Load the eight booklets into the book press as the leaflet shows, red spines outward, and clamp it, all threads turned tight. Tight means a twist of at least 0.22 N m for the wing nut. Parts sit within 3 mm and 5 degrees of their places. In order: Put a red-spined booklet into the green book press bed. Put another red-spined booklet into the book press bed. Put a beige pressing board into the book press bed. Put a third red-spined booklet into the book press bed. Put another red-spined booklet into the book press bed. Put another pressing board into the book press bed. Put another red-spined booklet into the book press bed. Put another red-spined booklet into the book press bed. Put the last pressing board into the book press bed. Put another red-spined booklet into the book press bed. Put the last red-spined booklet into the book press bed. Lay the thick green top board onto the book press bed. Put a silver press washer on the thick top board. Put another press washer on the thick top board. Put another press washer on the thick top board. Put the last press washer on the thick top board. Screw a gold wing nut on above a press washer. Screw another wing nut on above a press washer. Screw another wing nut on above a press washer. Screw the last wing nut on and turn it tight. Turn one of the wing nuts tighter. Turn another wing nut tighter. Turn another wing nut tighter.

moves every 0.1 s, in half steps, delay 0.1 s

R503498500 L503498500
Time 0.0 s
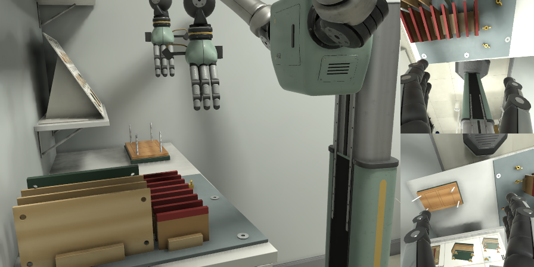C512 R470512559501600500513500401126t500425645i523574647m500574647r477574647e519428614 L501527471499600500486500599126t500576645i523426647m500426647r477426647e530434406

B502499506
B507497521
B512495538
B515494548
B515494546
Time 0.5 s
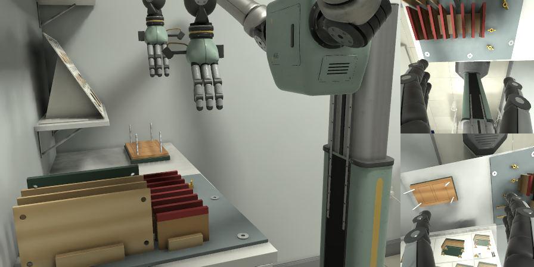C512 R463512550501600500520500402126t500425645i523574647m500574647r477574647e510428609 L501526465499600500478500598126t500576645i523426647m500426647r477426647e533434403

B511496535
B505498516
hold
hold
hold
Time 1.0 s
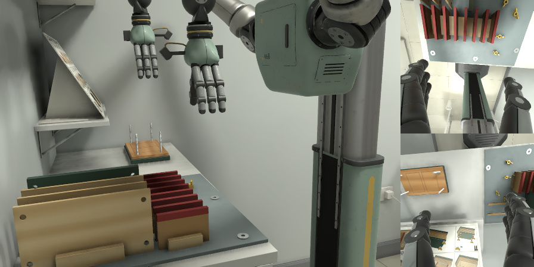C512 R456512540501600501528500404126t500425645i523574647m500574647r477574647e496428602 L501526458499600500470500595126t500576645i523426647m500426647r477426647e540433398

hold
hold
hold
hold
hold
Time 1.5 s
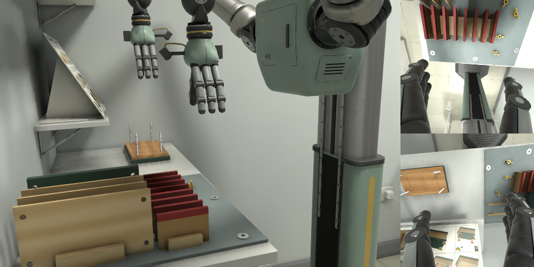C512 R456513540501600501528500404126t500425645i523574647m500574647r477574647e496428601 L501527458500600500470500595126t500576645i523426647m500426647r477426647e540434398

hold
R503490500e496492495 L503490500e497494500
R501476498e496476495 L501476498e497478500
R501460498e496462495 L500462500e497464500
R503450500e499456494 L503450500e499456502
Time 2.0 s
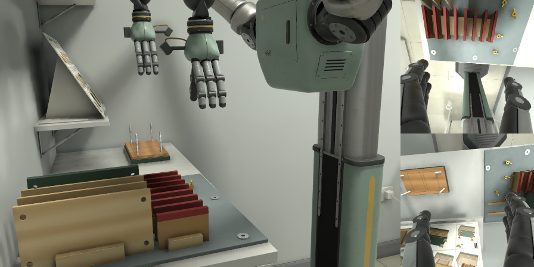C512 R456509540501600501528500404126t500425645i523574647m500574647r477574647e496426601 L501523458500600500470500596126t500576645i523426647m500426647r477426647e540431398

R504444501e502452494 L504444501e502454501
R504452501e499456494 L504452501e499458502
R503456500e496458495 L503456500e499458502
R501458498e496460495 L501458498e497458500
R501460498e495460497 L501460498e497462500
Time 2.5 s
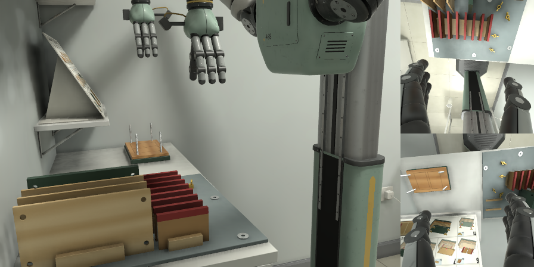C512 R456495540501600501528500404126t500425645i523574647m500574647r477574647e497414601 L501510458499600500470500596126t500576645i523426647m500426647r477426647e541419398

R503466500e494462498 L503466500e494464501
R504478501e494472498 L504478501e492474501
Le494490501
hold
hold
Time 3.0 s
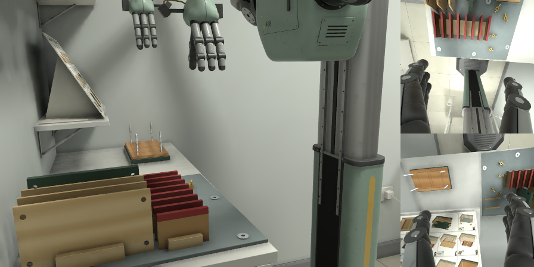C512 R456490540501600501528500404126t500425645i523574647m500574647r477574647e496405602 L501504458500600500470500595126t500576645i523426647m500426647r477426647e540411398

hold
L503498500
Rt500498499i500502499m500502499r500502499
Rt500492495i500508496m500508496r500508496
Rt500482489i500518490m500518490r500518490
Rt500477483i500524485m500524485r500524485
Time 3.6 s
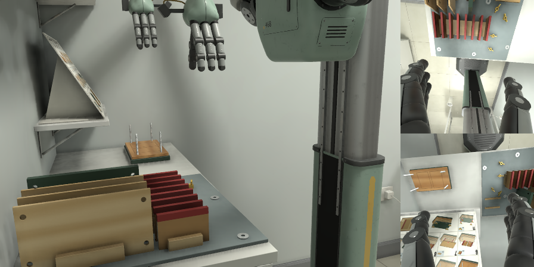C512 R456490540501600501528500404126t500421643i523578645m500578645r477578645e496406602 L501504458500600500470500596126t500576645i523426647m500426647r477426647e540411398

Rt500479483i500522485m500522485r500522485
hold
hold
Ri500502498m500502498r500502498
hold
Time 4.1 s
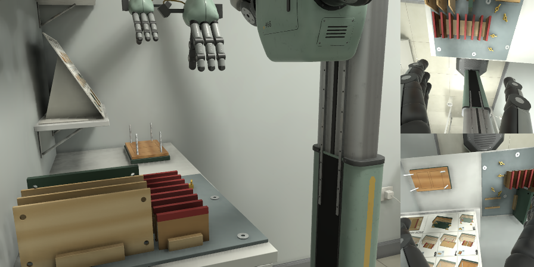C512 R456490540501600501528500404126t500399626i523602629m500602629r477602629e496406602 L501504458500600500470500596126t500576645i523426647m500426647r477426647e540411398

hold
R502498504
R498496510
R495494521499500502500
R494494530498502503500e513498516
R491494538498502503500e519494521
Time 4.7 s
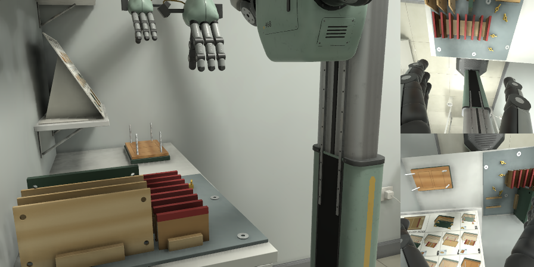C512 R455489543500600500528500404126t500398625i523602629m500602629r477602629e497406603 L501504458500600500470500596126t500576645i523426647m500426647r477426647e540411398

R489492544497502505500e523496523
R489490551497500505500e525500530
R490492556497500505500e529502535
R490494564495502507500e534504539
R492496567494500505500e538508544
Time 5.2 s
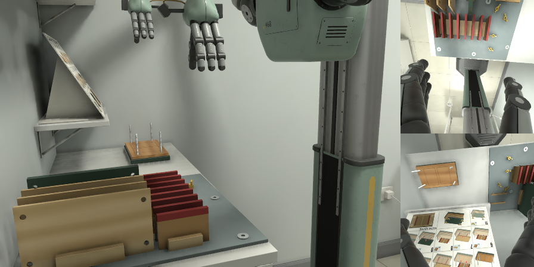C512 R451488556496600496527497404126t500398625i523602629m500602629r477602629e504405612 L501504458500600500470500596126t500576645i523426647m500426647r477426647e540411398

R495498570493498507500e539512545
R498502569491498506500e540516548
R502508567489498505500e540522548
R504514564488496506500e542530549
R506522558488494506500e541536546
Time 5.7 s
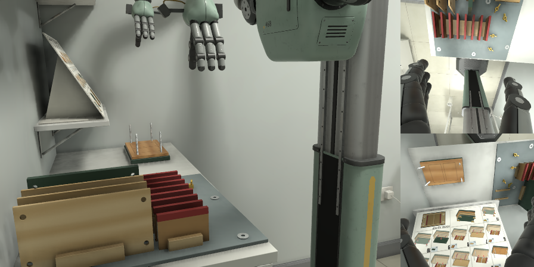C512 R449489575492599486529489405126t500398625i523602629m500602629r477602629e516410626 L501504458500600500470500596126t500576645i523426647m500426647r477426647e540411398

R508528552485492507500e538542546
R511534540484488506500e534550546
R512542528483486507500e528556540
R511548515483484507500e524562536
R512550501481480509500e517564531
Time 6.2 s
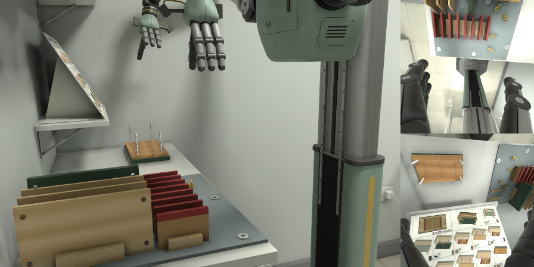C512 R451499586488595470540477411126t500398625i523602629m500602629r477602629e527424640 L501504458500600500470500596126t500576645i523426647m500426647r477426647e540411398

R513554485480478508500e509570529
R511556471479476509500e501576523
R509554455480472511500e491576516
R510552441481470513500e484576508
R511548432481468513500e479574505
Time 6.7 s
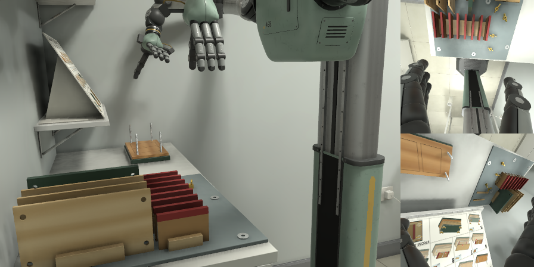C512 R453514579490586449562465430126t500398625i523602629m500602629r477602629e529443647 L501504458500600500470500596126t500576645i523426647m500426647r477426647e540411398

R511542422482466515500e469568495
R512538413484464516500
R512530410484464516500
R514526410487464515500e455552481
R516520411487464518500e452536478
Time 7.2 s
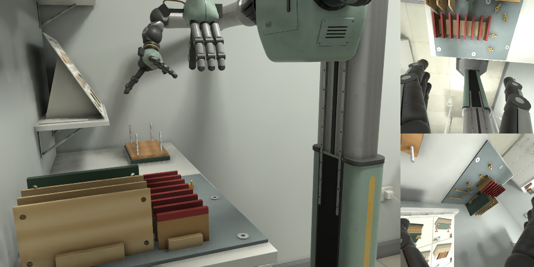C512 R456525556500575434585466460126t500398625i523602629m500602629r477602629e521461646 L501504458499600500470500595126t500576645i523426647m500426647r477426647e540411398

R517514409489464519500e452526474
R523514416490466518500e451524473
R522510423493466517500e450516470
R523508428495468518500e453514469
R522506434495470518500e457510470
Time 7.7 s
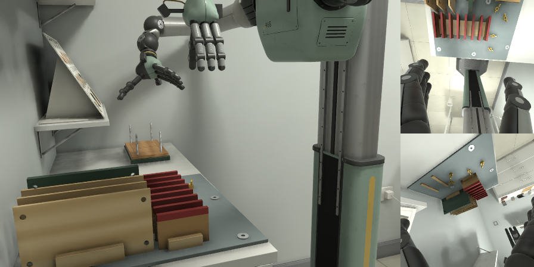C512 R461529533511570429598479494126t500398625i523602629m500602629r477602629e508468639 L501504458500600500470500596126t500576645i523426647m500426647r477426647e540411398

R522506444497472515500e462502471
R520504451497474515500e464498472
R520502458498476513500e465496473
R518502464499480512500e468494475
R515502472500484510500e472492478
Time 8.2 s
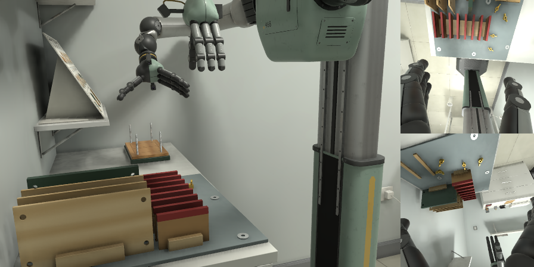C512 R466531520519569430598493520126t500398625i523602629m500602629r477602629e498468631 L501504458500600500470500596126t500576645i523426647m500426647r477426647e540411398

R513502478500486510500e477494481
R513502482500488507500e486494485
R509502487499492504500
R506500492499494504500
hold
